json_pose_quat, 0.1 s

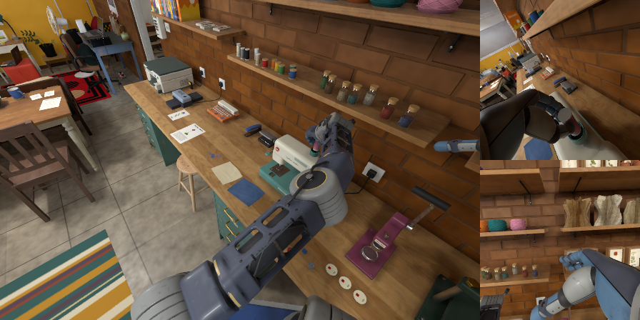R 443 -314 716, 85 14 -51, 31 -91 27, 81, tips 13 -10 103, 18 89 104, 3 90 105, -11 90 102. L 885 -233 350, 26 -31 -92, -77 -64 0, 15, tips 13 -25 104, 17 -55 105, 3 -51 106, -10 -47 102. Camera 149 4 907, 72 9 -69, 12 -99 0
{"right": {"position": [0.443, -0.314, 0.716], "rotation": [0.038, 0.844, 0.205, 0.494], "gripper": 0.081, "thumb": [0.013, -0.010, 0.103], "index": [0.018, 0.089, 0.104], "middle": [0.003, 0.090, 0.105], "ring": [-0.011, 0.090, 0.102]}, "left": {"position": [0.885, -0.233, 0.350], "rotation": [0.085, 0.886, -0.417, 0.187], "gripper": 0.015, "thumb": [0.013, -0.025, 0.104], "index": [0.017, -0.055, 0.105], "middle": [0.003, -0.051, 0.106], "ring": [-0.010, -0.047, 0.102]}}

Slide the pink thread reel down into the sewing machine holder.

{"right": {"rotation": [0.038, 0.844, 0.206, 0.494]}, "left": {"position": [0.884, -0.232, 0.351], "gripper": 0.001, "thumb": [0.014, -0.042, 0.098], "index": [0.017, -0.043, 0.102], "middle": [0.004, -0.045, 0.103]}}
